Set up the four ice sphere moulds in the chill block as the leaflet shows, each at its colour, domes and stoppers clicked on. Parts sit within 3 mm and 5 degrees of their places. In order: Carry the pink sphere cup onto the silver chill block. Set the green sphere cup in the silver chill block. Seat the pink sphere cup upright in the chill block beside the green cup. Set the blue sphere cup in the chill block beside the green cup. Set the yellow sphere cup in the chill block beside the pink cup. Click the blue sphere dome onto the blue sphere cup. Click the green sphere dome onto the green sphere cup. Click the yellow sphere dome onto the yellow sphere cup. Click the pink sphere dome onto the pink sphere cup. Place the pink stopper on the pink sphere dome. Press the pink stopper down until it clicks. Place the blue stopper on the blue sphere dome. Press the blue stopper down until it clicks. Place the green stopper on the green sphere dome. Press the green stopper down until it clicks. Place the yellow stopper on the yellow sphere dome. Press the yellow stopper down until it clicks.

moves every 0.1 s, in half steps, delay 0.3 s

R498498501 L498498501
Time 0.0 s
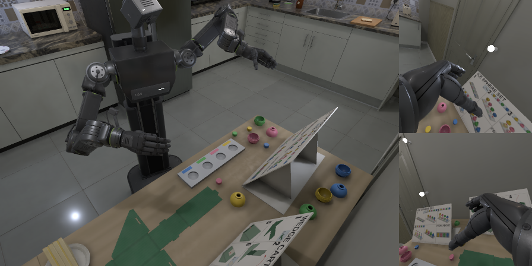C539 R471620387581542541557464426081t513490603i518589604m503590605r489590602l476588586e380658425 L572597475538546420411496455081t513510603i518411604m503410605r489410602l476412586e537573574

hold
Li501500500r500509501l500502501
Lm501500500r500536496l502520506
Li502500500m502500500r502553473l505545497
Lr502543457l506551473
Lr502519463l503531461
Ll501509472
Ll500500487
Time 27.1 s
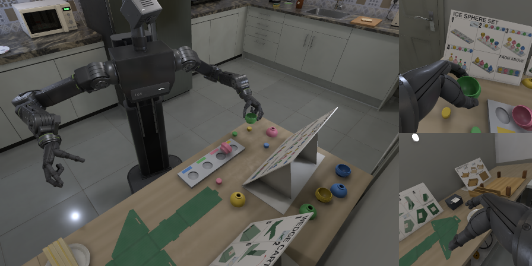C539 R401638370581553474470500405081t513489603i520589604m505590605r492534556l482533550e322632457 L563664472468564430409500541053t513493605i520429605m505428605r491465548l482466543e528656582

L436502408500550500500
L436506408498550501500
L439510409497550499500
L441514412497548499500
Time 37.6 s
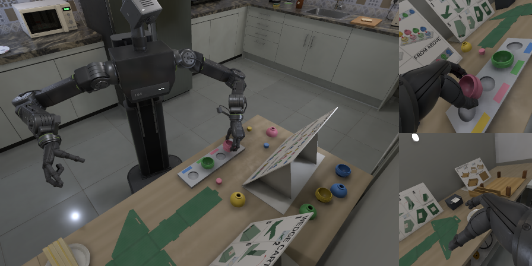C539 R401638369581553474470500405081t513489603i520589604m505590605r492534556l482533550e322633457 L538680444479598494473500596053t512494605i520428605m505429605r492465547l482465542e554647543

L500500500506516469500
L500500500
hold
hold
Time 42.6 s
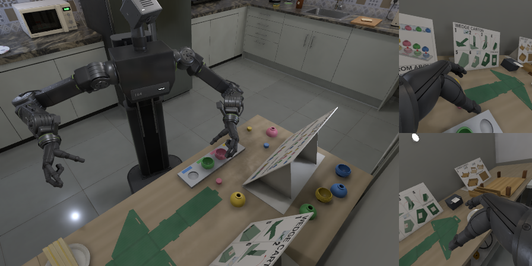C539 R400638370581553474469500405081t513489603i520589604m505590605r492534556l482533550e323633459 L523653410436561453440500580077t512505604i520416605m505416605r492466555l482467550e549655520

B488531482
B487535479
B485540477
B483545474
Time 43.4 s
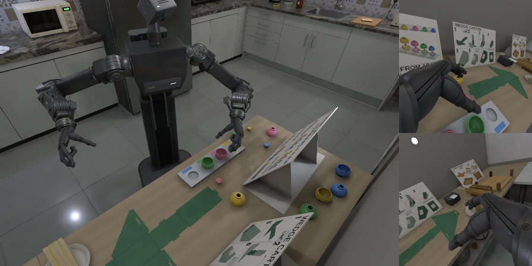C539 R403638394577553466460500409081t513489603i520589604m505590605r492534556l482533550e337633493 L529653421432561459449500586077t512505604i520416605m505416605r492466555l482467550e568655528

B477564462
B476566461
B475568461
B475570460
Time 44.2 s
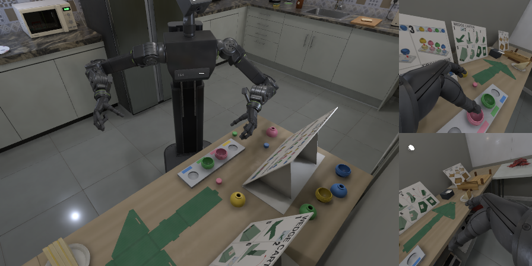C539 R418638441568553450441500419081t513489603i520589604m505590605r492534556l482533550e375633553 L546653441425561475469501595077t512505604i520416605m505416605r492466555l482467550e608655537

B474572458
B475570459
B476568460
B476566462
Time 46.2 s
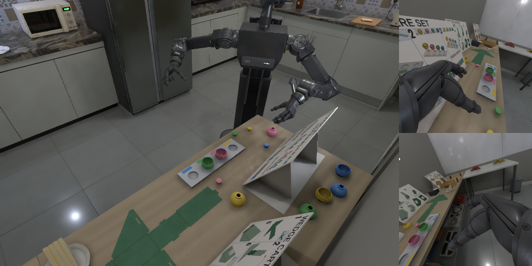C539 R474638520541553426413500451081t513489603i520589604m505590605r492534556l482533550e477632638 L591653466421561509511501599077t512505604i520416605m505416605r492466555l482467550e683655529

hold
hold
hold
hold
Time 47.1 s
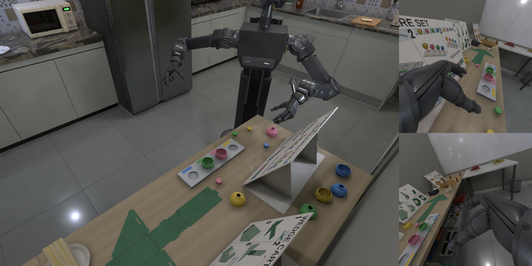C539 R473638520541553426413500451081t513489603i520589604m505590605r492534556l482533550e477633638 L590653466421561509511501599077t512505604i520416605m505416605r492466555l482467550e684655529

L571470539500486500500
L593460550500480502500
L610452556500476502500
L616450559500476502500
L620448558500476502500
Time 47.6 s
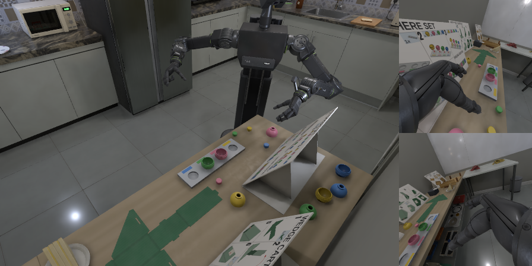C539 R473638520541553426413500451081t513489603i520589604m505590605r492534556l482533550e477633638 L597650470421561504506501600077t512505604i520416605m505416605r492466555l482467550e692653534

L619452554502476502500
L616464541502478500500e582424597
L613480528500478500500e546486595
L613510509500478500500e514548591
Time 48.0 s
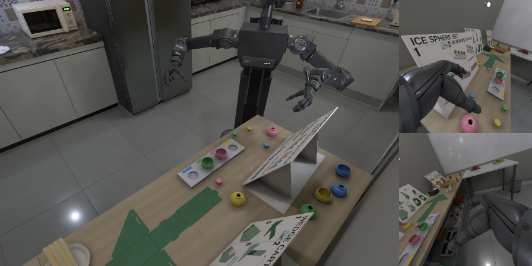C539 R474638520541553426413500451081t513489603i520589604m505590605r492534556l482533550e477633638 L617642478420559492491501600077t512505604i520416605m505416605r492466555l482467550e711641548

L619538492500474500500e498572590
L616560475500472500500e488568577
L611574462500470500500e486558562
L600582449500468500500
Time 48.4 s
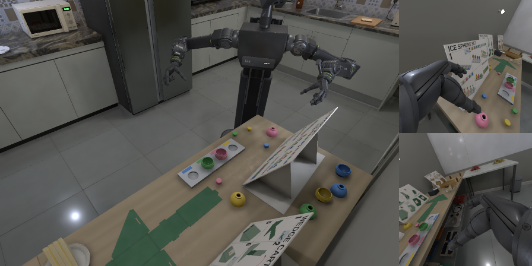C539 R473638520541553426413500451081t513489603i520589604m505590605r492534556l482533550e477633638 L635640481421559482479501598077t512505604i520416605m505416605r492466555l482467550e716643563

L590586439500466500500
L579586426500466500500
L569582415500466500500
L557576404500464498500
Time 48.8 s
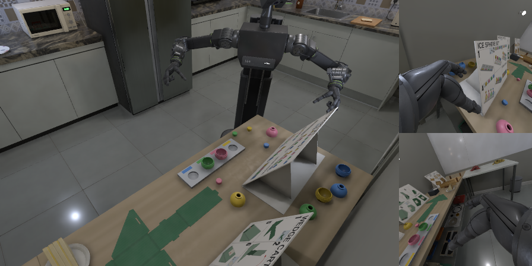C539 R474638520541553426413500451081t513489603i520589604m505590605r492534556l482533550e477632638 L652652474425558470463500593077t512505604i520416605m505416605r492466555l482467550e714652571

L547570394500464498500
L534562387500462498500
L525556381500462500500
L517550379500462500500
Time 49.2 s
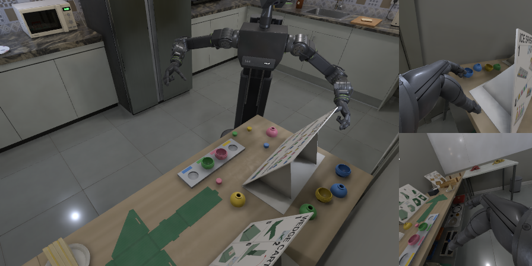C539 R474638520541553426413500451081t513489603i520589604m505590605r492534556l482533550e477632638 L663665459431558457446500584077t512505604i520416605m505416605r492466555l482467550e708658565

L511546379498464500500
L506540393498468498500
L504532413498474498500
L501520443500482498500
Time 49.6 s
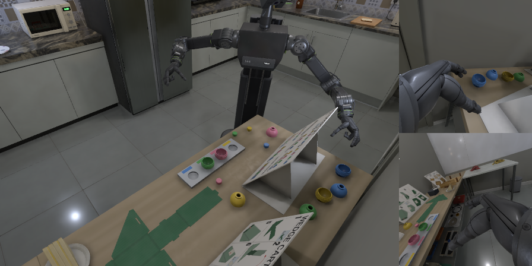C539 R474638520541553426413500451081t513489603i520589604m505590605r492534556l482533550e477633638 L668674439441559444430499572077t512505604i520416605m505416605r492466555l482467550e694666550

hold
L500502490
hold
hold
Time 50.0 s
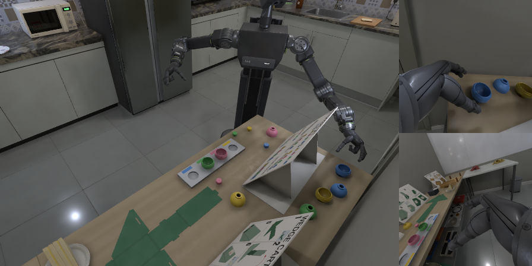C539 R473638520541553426413500451081t513489603i520589604m505590605r492534556l482533550e477633638 L669679425450559437422500562077t512505604i520416605m505416605r492466555l482467550e684667541

hold
L491508488
L479520475
L466534459
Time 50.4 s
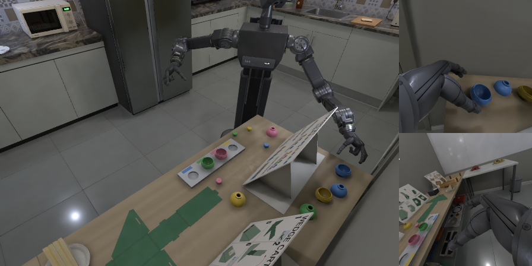C539 R474638520541553426413500451081t513489603i520589604m505590605r492534556l482533550e477633638 L669680424451559436421500561077t512505604i520416605m505416605r492466555l482467550e683667541

L461542454500498502500
L465542457
L473536467t500497500i500504500m500503500
L486524482t500491500i500509500m500509500
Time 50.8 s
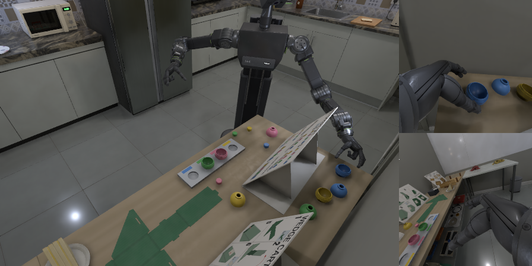C539 R474638520541553426413500451081t513489603i520589604m505590605r492534556l482533550e477633638 L664684419451559436421500561077t512505604i520416605m505416605r492466555l482467550e677667536

L494512492t500488500i500512500m500512500
Lt500489500i500512500m500512500
Lt500493500i500502500
Lt500494500i500502500m500502500
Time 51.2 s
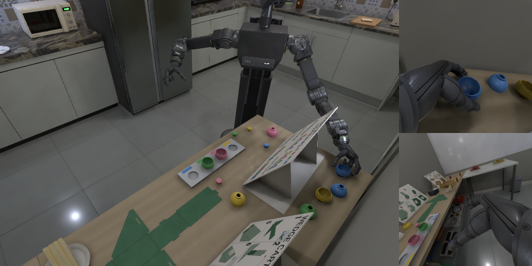C539 R473638520541553426413500451081t513489603i520589604m505590605r492534556l482533550e477633638 L661689414451559436420500561057t512496605i520427605m505426605r492466555l482467550e671667532

L502496502t501486499i499505500m500504499r500500498l500500498
L502478500t501481499i499508500m500507499l501500498
L504454499m500508499r500500497e516486493
L510420492498502500500t501481498i499511499m500511498l501499498
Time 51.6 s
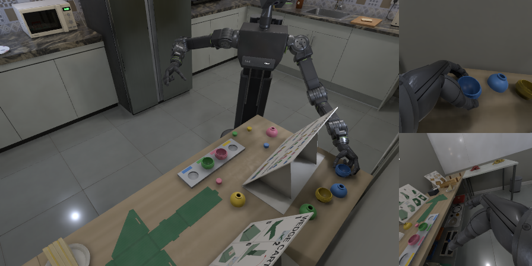C539 R473638520541553426413500451081t513489603i520589604m505590605r492534556l482533550e477633638 L661689414451559436420500560054t513494604i520428605m505427605r492466554l482467549e671667532

L515392487r500500498
L519372482498506502500r500500498l500500498
L517360479495506503500r500500498l500500498
L511358480493508505500
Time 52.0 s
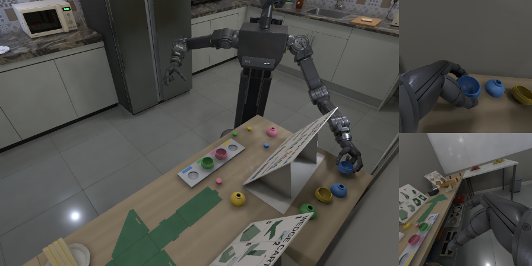C539 R474638520541553426413500451081t513489603i520589604m505590605r492534556l482533550e477633638 L662679413451558436421500561053t513493605i520428605m505427605r492466552l483466547e674664530

L502356482492508506500r499500498l500500498e512442464
L486356489492510508500
L470360495490510508500
L448368504490510508500r500499499l500499499
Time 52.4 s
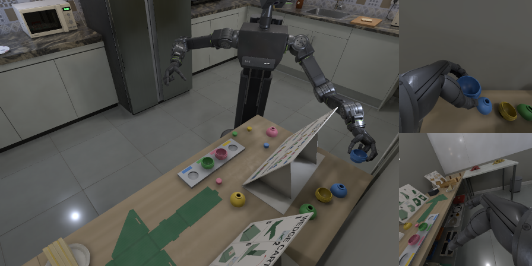C539 R474638520541553426413500451081t513489603i520589604m505590605r492534556l482533550e477633638 L663653409446555436423500564053t512494605i520429605m505427605r492466549l482466544e677655525

L431376513490510508500
L415388522490510510500
L404398527490512510500
L394410531490512510500r500499499
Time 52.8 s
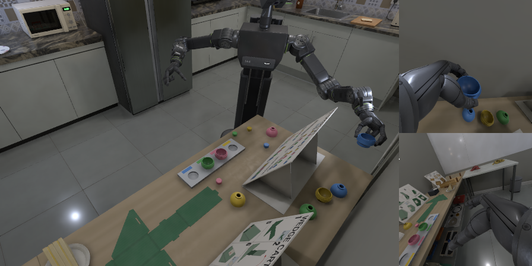C539 R474638520541553426413500451081t513489603i520589604m505590605r492534556l482533550e477633638 L654632409440549436427500568053t512494605i520429605m505427605r492466548l482465543e675648520

L387420536490512510500e459490480
L382434541492512508500
L377444546492510508500
L373460551494510507500
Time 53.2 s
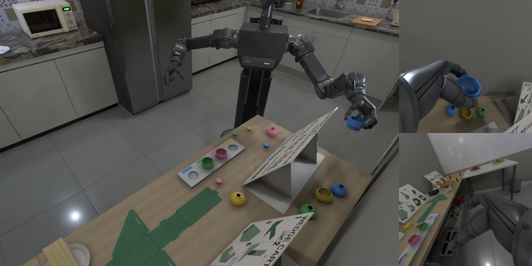C539 R474638520541553426413500451081t513489603i520589604m505590605r492534556l482533550e477633638 L639619414435543437431500572053t512494605i520429605m505427605r492465547l482465543e669646516

L371474553497510505500
L374500557498512502500e447520500
L382528559500512500500e455532510
L402562560500510498500e470548524
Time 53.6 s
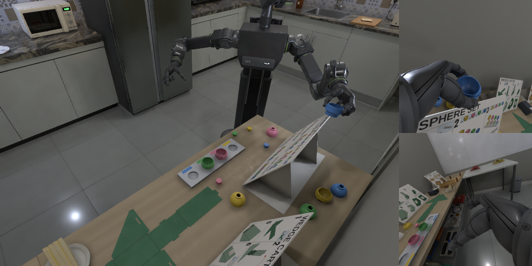C539 R473638520541553426413500451081t513489603i520589604m505590605r492534556l482533550e477633638 L618611422430538440435500576053t512494605i520429605m505427605r492465547l482465543e660647514

L423590558503508497500e482560535
L442612555506508493500e495566542
L455624551508508492500e504566546
L464628549511508488500
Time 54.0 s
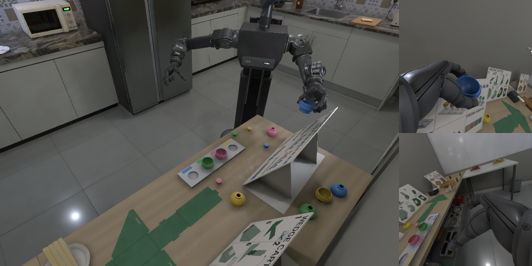C539 R473638520541553426413500451081t513489603i520589604m505590605r492534556l482533550e477633638 L601619431427539444439501579053t512494605i520429605m505427605r492465547l482465543e654654517

L466628550511508486500
L466628550511508486500
L464628551512508484500
L461626553510508484500e500542545
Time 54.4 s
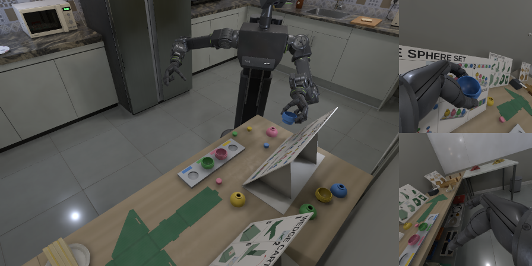C539 R473638520541553426413500451081t513489603i520589604m505590605r492534556l482533550e477633638 L593640440428546449442500582053t512494605i520429605m505427605r492465547l482465543e655665525

L461620553509508486500e500536543
L465602545507508489500
L473582537506506493500
L484550523
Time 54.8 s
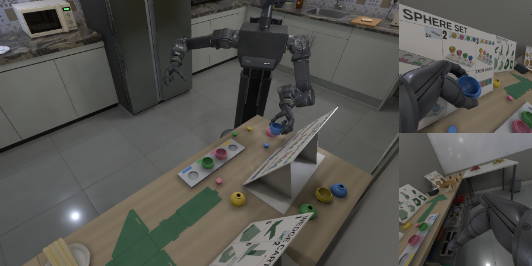C539 R473638520541553426413500451081t513489603i520589604m505590605r492534556l482533550e477633638 L586663449430556455446501584053t512494605i520429605m505427605r492465547l482465543e655672533

L493526513502502498500
hold
hold
hold
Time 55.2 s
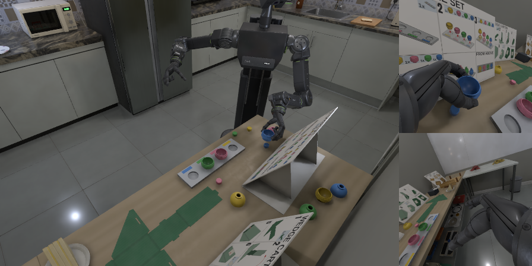C539 R473638520541553426413500451081t513489603i520589604m505590605r492534556l482533550e477633638 L583672453431558458448500585053t512494605i520429605m505427605r492465547l482465543e655676538

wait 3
L504498501
hold
hold
B501497502
B504490506
B509479513
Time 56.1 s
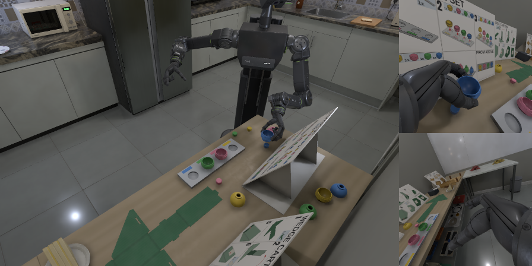C539 R473638520541553426413500451081t513489603i520589604m505590605r492534556l482533550e477633638 L583672453431558458448500586053t512494605i520429605m505427605r492465547l482465543e655676538

B515468520
B520457526
B524449531
L498498501 B526444535
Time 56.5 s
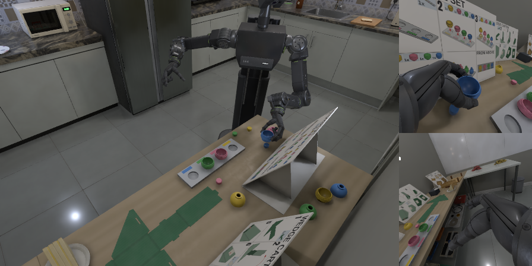C539 R469637515543553427414500448081t513489603i520589604m505590605r492534556l482533550e467632632 L582672451432558456445500584053t512494605i520429605m505427605r492465547l482465543e649676538

B528441537
B528439538
B528440538
B527443536
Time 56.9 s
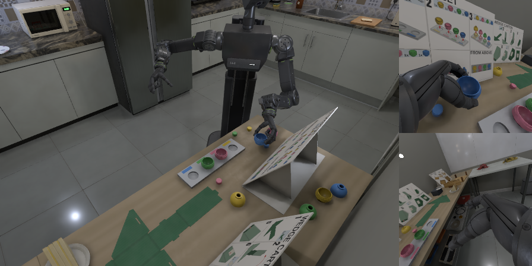C539 R452638495551553433421500439081t513489603i520589604m505590605r492534556l482533550e442632615 L571672445437558448436500577053t512494605i520429605m505427605r492465547l482465543e632676539

B524449532
B520456527
B516465522
B511476515
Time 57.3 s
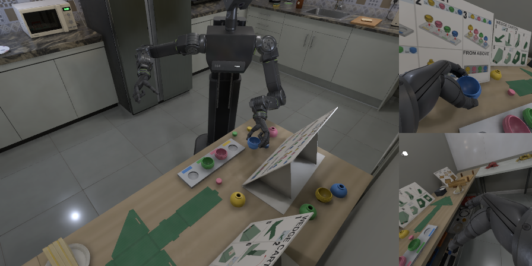C539 R439638476558553438427500431081t513489603i520589604m505590605r492534556l482533550e416632594 L562672438443559442429500570053t512494605i520429605m505427605r492465547l482465543e614676538

B506487508
B505492504
B511487507
B520476513
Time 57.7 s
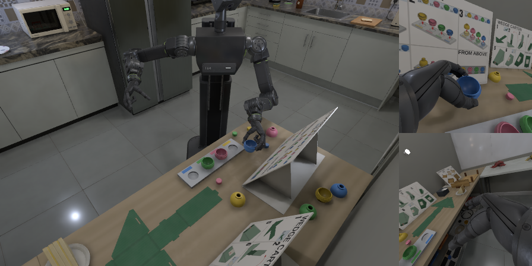C539 R435638469560553441430500429081t513489603i520589604m505590605r492534556l482533550e406633583 L560672435445559440426500567053t512494605i520429605m505427605r492465547l482465543e605676537

B529465519
B534458522
B535458522
B530463520
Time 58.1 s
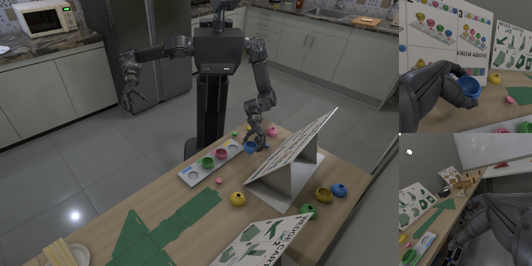C539 R430638456563553443433500426081t513489603i520589604m505590605r492534556l482533550e397632571 L556672428448558438423500564053t512494605i520429605m505427605r492465547l482465543e598676532

B522472515
B512484508
hold
hold
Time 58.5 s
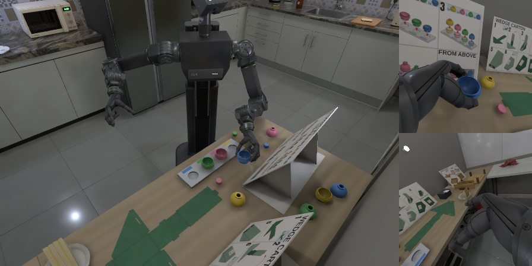C539 R423638439566553447437500422081t513489603i520589604m505590605r492534556l482533550e383633551 L550672417451559435420500560053t512494605i520429605m505427605r492465547l482465543e586676523

hold
hold
hold
hold
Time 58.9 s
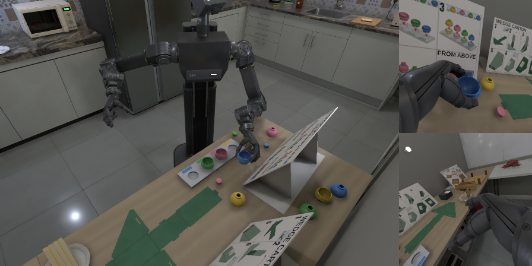C539 R423637440566553446437500422081t513489603i520589604m505590605r492534556l482533550e382633550 L551672418451558435420500560053t512494605i520429605m505427605r492465547l482465543e585676523

hold
hold
hold
hold
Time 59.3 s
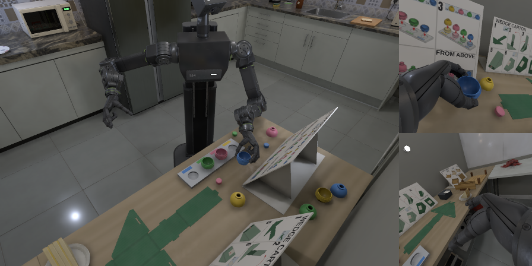C539 R423638439566553447437500422081t513489603i520589604m505590605r492534556l482533550e382633550 L550672417451558435420500560053t512494605i520429605m505427605r492465547l482465543e585676522

L499500502
L489502498500506500500
L478504492500514500500
L463506487500526500500
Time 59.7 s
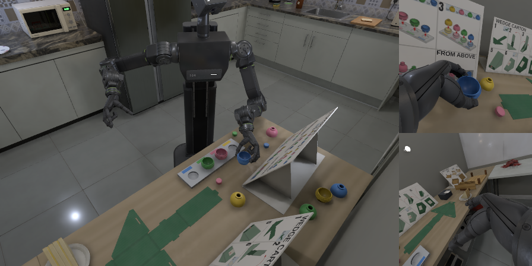C539 R423638439566553447437500422081t513489603i520589604m505590605r492534556l482533550e382633550 L550672417451558435420500560053t512494605i520429605m505427605r492465547l482465543e585676522

L451510483502536501500
L443512480503542499500
L440512478503544499500
L438512477503546499500
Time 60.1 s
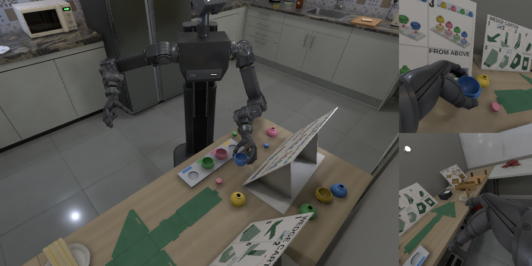C539 R423638439566553447437500422081t513489603i520589604m505590605r492534556l482533550e382633550 L544673415444559442428500569053t512494605i520429605m505427605r492465547l482465543e585674520

L438512477502546501500
L438512477500548500500i500509500m499510499r500499500e506456453
L438512477500548500500
L438510477500548500500
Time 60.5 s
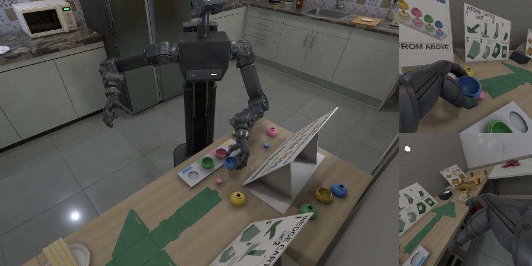C539 R423638439566553447437500423081t513489603i520589604m505590605r492534556l482533550e382633550 L532676411430560461450499587053t512494605i520429605m505427605r492465547l482465543e586670515

L438512477503546499500
L439510475503544499500
L441510476501542498500
L449506479500536500500
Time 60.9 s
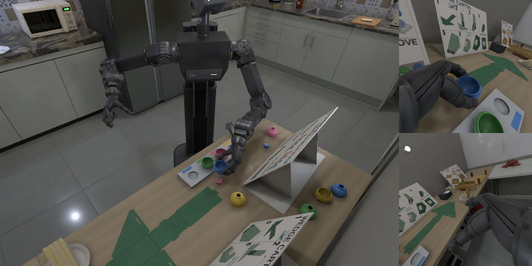C539 R423638439566553447437500423081t513489603i520589604m505590605r492534556l482533550e382632550 L521679408423561481475498597053t513494605i520428605m505427605r492464547l482465543e585662507

L457504485498528499500
L472502491500518500500
L485500497
hold
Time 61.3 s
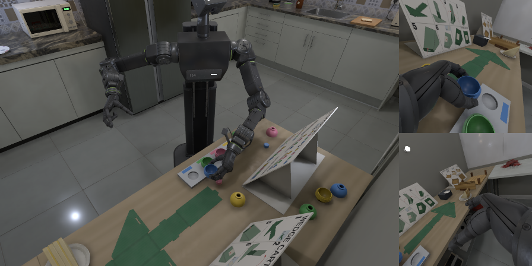C539 R423638439566553447437500423081t513489603i520589604m505590605r492534556l482533550e382633550 L512680405421561497494498600053t513494605i520428605m505427605r492464547l482465543e578655499

hold
hold
L484498509
L465498515497500501500
